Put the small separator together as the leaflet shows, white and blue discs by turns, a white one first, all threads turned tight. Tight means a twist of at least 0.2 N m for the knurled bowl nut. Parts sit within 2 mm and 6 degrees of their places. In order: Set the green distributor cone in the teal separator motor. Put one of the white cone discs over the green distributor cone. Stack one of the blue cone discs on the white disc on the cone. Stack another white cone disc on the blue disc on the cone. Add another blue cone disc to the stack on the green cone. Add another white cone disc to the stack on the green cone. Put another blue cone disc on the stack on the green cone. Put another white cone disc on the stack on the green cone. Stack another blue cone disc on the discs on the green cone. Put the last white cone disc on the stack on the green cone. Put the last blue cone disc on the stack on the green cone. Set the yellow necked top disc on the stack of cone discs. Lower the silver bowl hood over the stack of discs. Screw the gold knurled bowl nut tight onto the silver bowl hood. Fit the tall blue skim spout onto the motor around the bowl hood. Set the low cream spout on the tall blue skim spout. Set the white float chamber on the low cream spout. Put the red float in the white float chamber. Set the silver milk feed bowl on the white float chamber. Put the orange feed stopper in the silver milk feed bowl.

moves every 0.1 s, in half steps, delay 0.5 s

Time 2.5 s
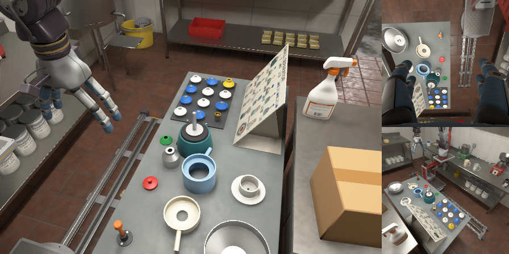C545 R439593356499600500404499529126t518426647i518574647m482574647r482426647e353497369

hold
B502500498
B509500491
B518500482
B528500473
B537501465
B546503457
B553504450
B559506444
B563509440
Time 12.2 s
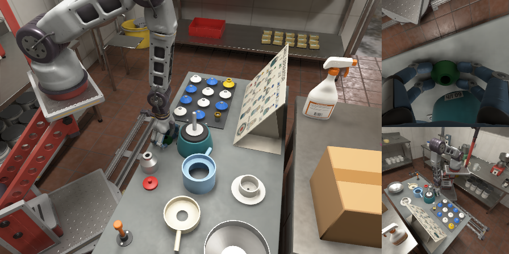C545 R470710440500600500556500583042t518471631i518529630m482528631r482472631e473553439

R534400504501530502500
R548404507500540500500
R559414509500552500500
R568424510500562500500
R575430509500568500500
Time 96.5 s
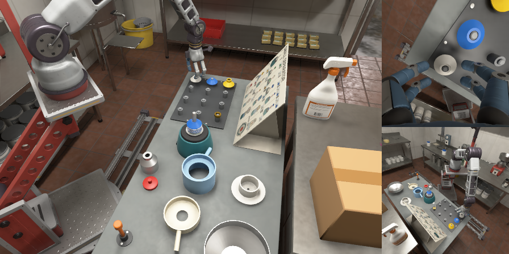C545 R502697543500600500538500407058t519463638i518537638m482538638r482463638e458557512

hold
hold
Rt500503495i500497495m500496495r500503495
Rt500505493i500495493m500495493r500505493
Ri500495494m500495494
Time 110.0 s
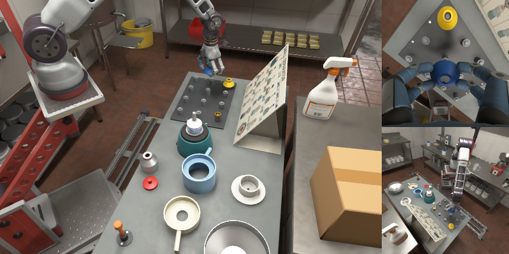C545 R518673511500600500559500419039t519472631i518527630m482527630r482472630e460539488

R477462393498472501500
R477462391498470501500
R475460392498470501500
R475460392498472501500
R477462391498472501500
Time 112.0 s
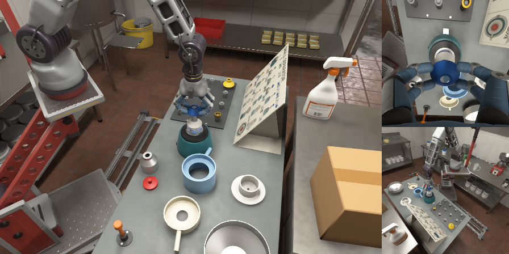C545 R500660431500600500598500480039t519472631i518527630m482527630r482472630e448519441

R500532500
R500536500
R500544500
R500536500
R500518500
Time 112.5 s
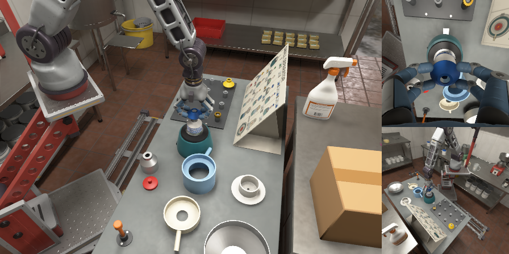C545 R500666431500600500598500480039t519472631i518527630m482527630r482472630e452523441

R500506500
hold
hold
Rt500502499i500497499m500497499r500503499
R500498500t500499500i500499500m500499500r500501500
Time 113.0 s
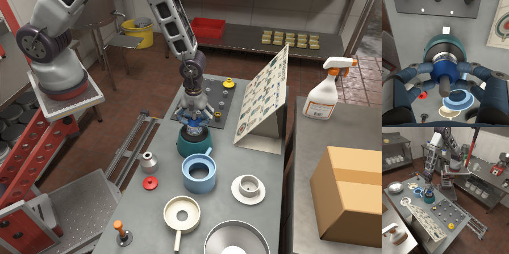C545 R500675431500600500598500480039t519472631i518527630m482527630r482472630e457529440

R500496500i500501500m500501500r500499500
R500494500t500499500
R500492500t500499500i500502500m500502500r500498500
R500488500t500498500i500502500m500502500
R500482500t500494503i500506502m500506502r500494503
R501472502t500492507i500509507m500509507r500491508
R502454506i500508507m500508507r500492508
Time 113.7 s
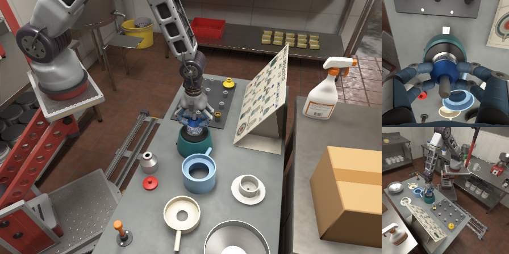C545 R500674431500600500598500480041t519471631i518527630m482527630r482471630e457528440

R504436511r500497504
R515438533t500499502
R526456556
R535486579t500501500
R540510592
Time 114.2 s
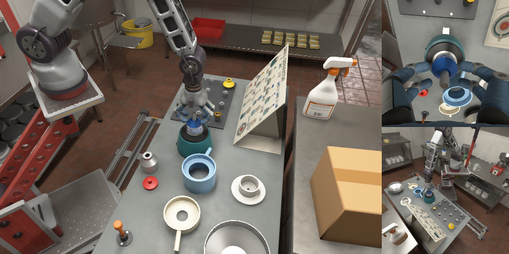C545 R500667432500600500598500480057t519463637i518536636m482536636r482462637e453524441

R545526598
R545530598
R543530599t500499500
R543530599
R545530598
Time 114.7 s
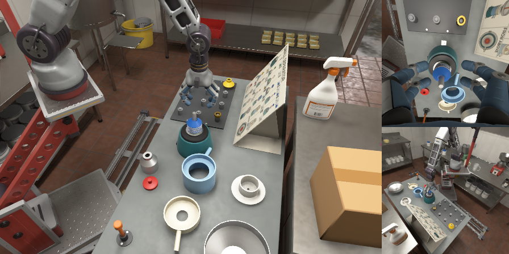C545 R507659447500600499598500480059t519463638i518538638m482538638r482462638e451521451

R545532598
R543532599
R545530598
R544530597
R544530597
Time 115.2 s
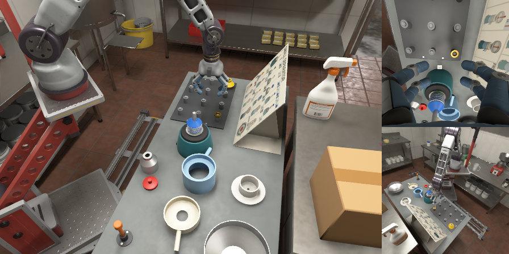C545 R519667473500600499598500480059t519462638i518538638m482538638r482462638e460531466

R543530599502500499500
R543530599
R542532597
R542534595
R537538584
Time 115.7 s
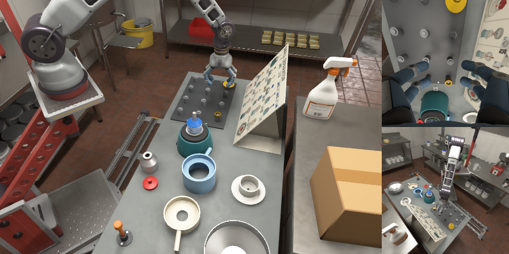C545 R530675499500600499598500480059t519462638i518538638m482538638r482462638e467546481

R531540569
R520534546
R512524525
R506510509
R501504504
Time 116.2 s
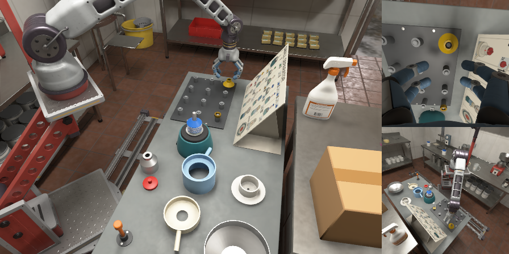C545 R541684524499600499598500480059t519462638i518538638m482538638r482462638e472565495

R500500500
hold
hold
hold
R500522500
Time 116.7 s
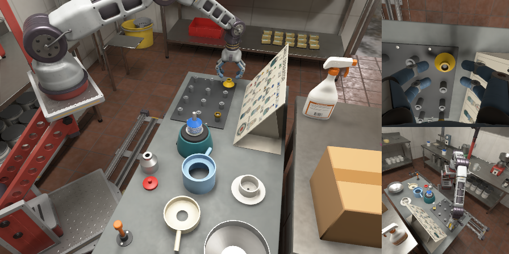C545 R544689531500600500598500480059t519462638i518538638m482538638r482462638e473575498

R497544499
R497552499
R499542498
R500538500
R500534500
R500526500
